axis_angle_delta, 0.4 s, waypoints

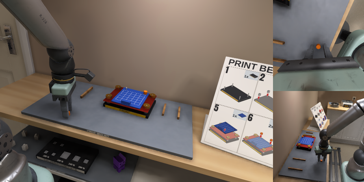R 315 -11 881, 0 0 -100, -95 -32 0, 33. Camera -142 -354 1261, 87 18 -46, 25 -96 9

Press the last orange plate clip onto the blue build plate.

position: 0.0 0.0 -0.4; rotation: 0.15 -0.98 -0.11 0.2
